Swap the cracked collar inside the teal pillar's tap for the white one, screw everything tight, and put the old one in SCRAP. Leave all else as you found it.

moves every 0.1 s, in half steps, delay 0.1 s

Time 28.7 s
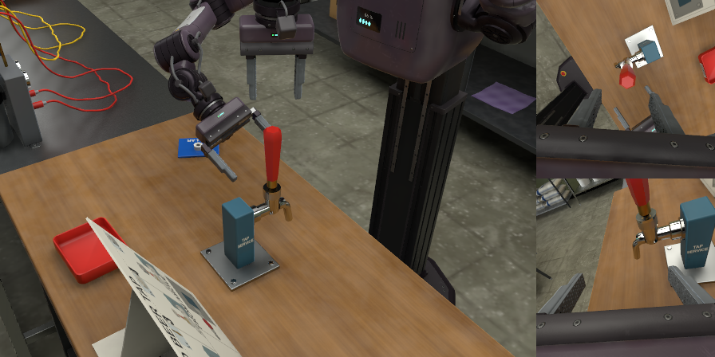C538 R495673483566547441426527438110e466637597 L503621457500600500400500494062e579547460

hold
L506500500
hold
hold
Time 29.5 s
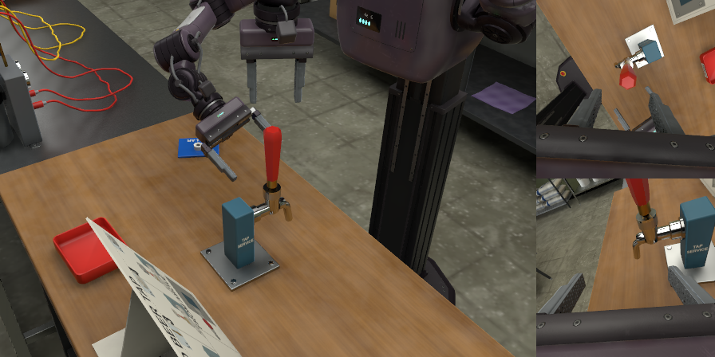C538 R495673483566547441426527438110e466637597 L503624457500600500400500494062e580547459

L499562498
L500560500
L502554501
L504546501
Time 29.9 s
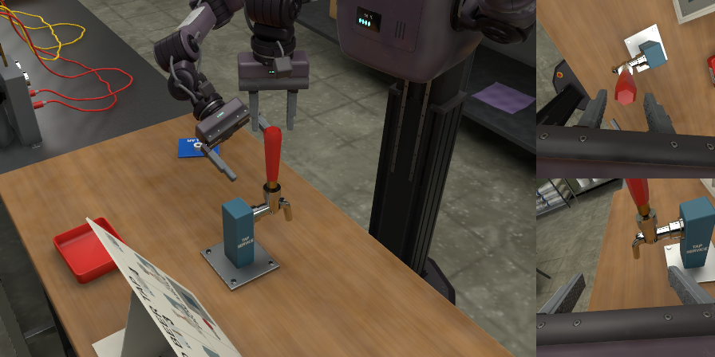C538 R495673483566547441426527438110e466637597 L502638457500600500400500493048e577551455

L502538501
L502534501
L504528501
L504516499e493518490
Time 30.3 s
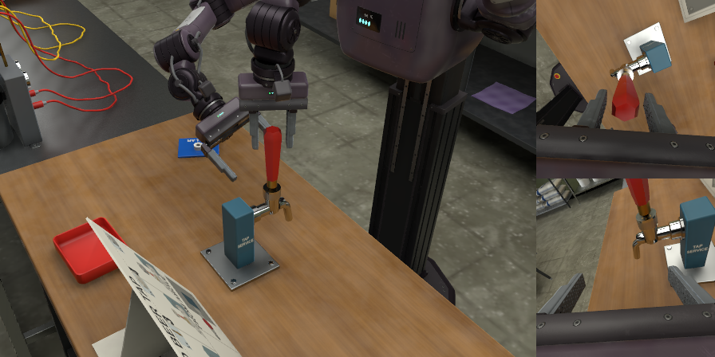C538 R495673483566547441426527438110e466637597 L502647457500600500400500493048e576555452

hold
hold
L504498501500500500460
L504498501500500500460
L502498501500500500460
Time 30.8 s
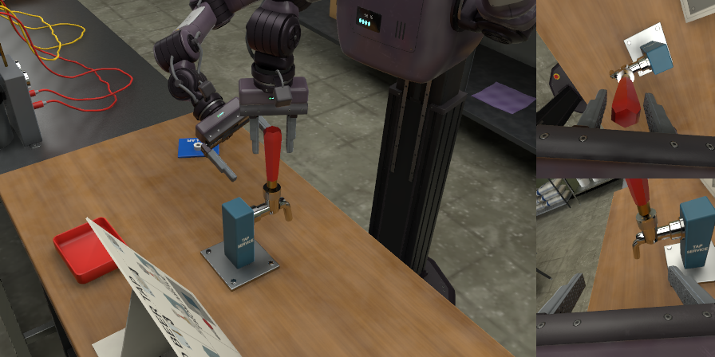C538 R495673483566547441426527438110e466637597 L502648457500600500400500493048e575557451

hold
hold
L504500501500500500466
hold
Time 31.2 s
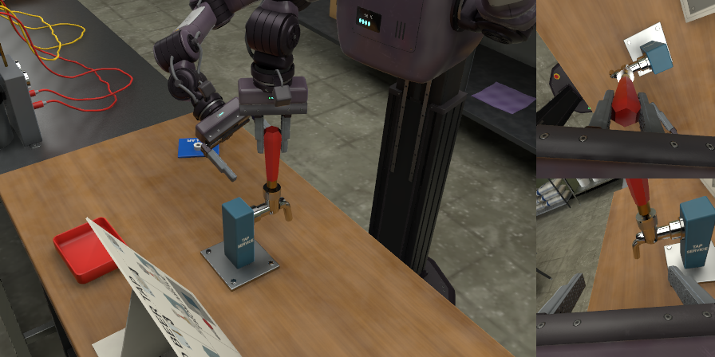C538 R495673483566547441426527438110e466637597 L502648457500600500400500493030e575557451

hold
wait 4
L504498499500464500500
L504498499500428500500
L504498499501408502500
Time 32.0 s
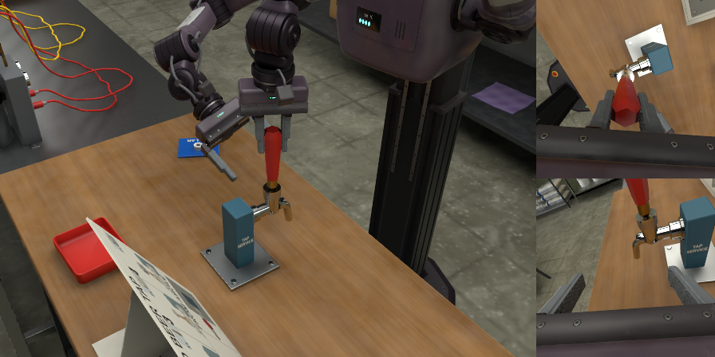C538 R495673483566547441426527438110e466637597 L502648457500600500402500482030e575558451

L504498499501396502500e496510495
L502498499500392500500e495498505
L502498501500392500500e494502502
L502498501500392500500e496504499
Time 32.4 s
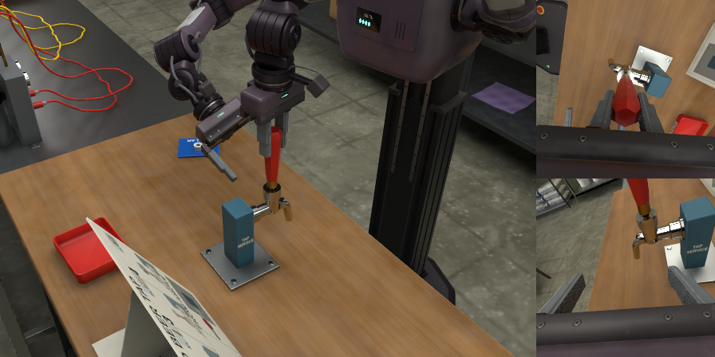C538 R495673483566547441426527438110e466637597 L502648457500600500441500419030e575560449

L502498499500392500500e496504499
L504498499501390502500e497500503
L504498501499390502500e498502501
L502498501498392501500e496502501
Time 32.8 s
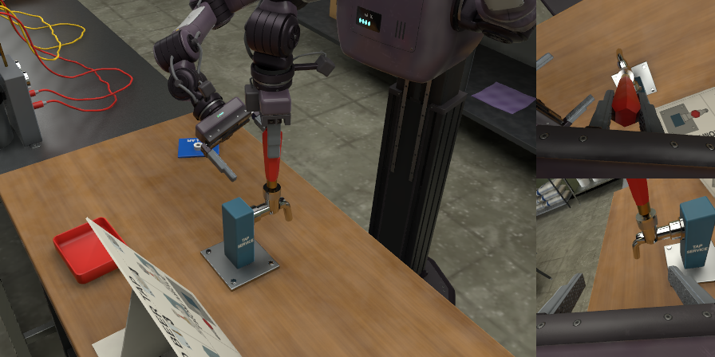C538 R495673483566547441426527438110e466637597 L502648457500600501521501402030e575560449

L502498499500392500500e495498504
L502498499500392500500e496502501
L504498499498392501500e497500503
L504498499498392501500
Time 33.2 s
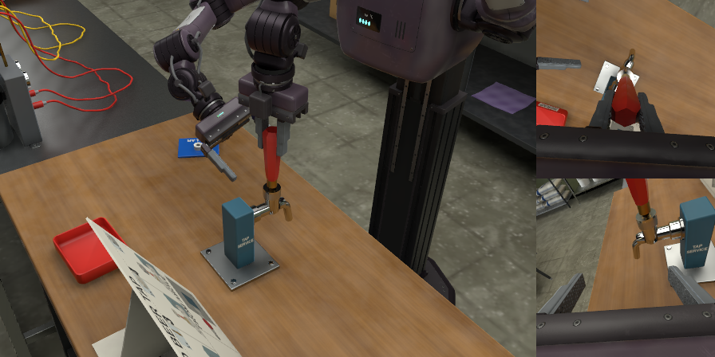C538 R495673483566547441426527438110e466637597 L502648457500600501587500450030e575560449

L504498499498392501500e496504501
L504498499498392501500e495498505
L504498499498390501500e493498504
L504498499500390500500e493496506
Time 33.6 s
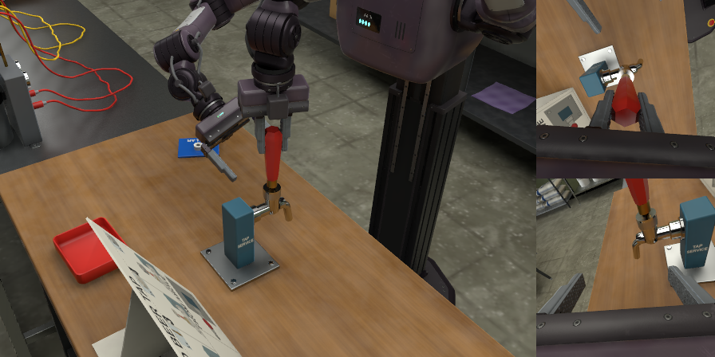C538 R495673483566547441426527438110e466637597 L502648457500600500595500530030e575561449

L504498499500392500500e493502504
L504498499498392499500e493502504
L504498499499392498500e493500504
L504498499500392500500e495500504
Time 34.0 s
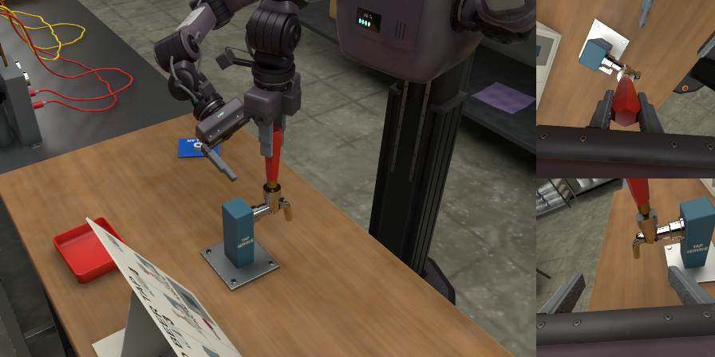C538 R495673483566547441426527438110e466637597 L502648457500600500541500591030e575560449

L506498500500394500500e494504502
L504498501499402498500e493502504
L504498501499418498514
L504500501500454500500
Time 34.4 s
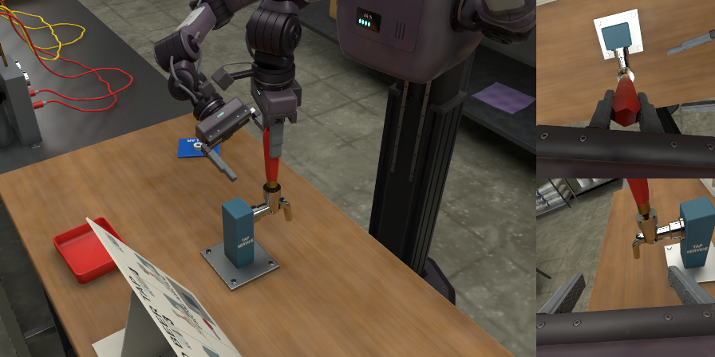C538 R495673483566547441426527438110e466637597 L502647457500600500463500593030e575560449

L506500500500484500500
hold
hold
L502498499
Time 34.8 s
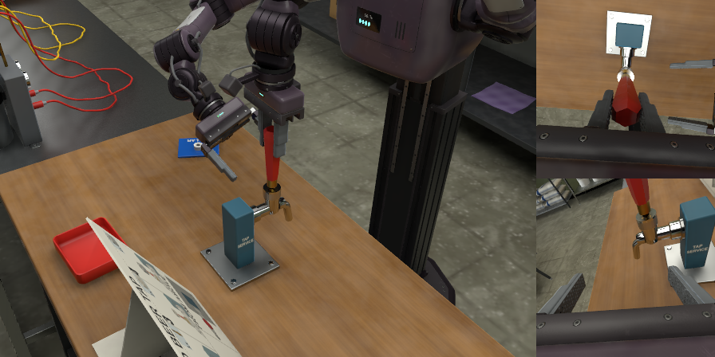C538 R495673483566547441426527438110e466637597 L502648457500600500444500583039e575562448

hold
hold
hold
L504498501500548500500e497486511
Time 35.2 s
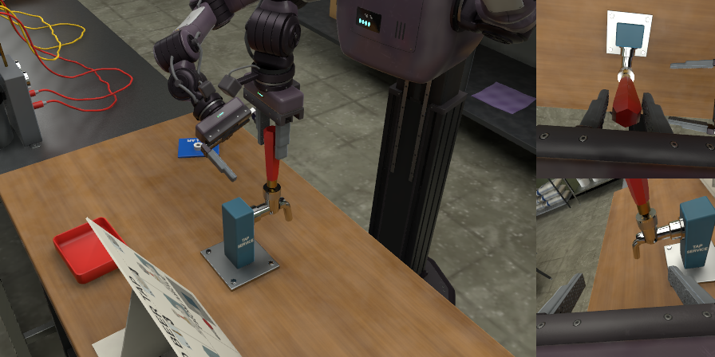C538 R495673483566547441426527438110e466637597 L502648457500600500444500583044e575562448

L504498501500594500500
L502498501500608500500e498476521
L502500501500608500500
L504500501500608500500
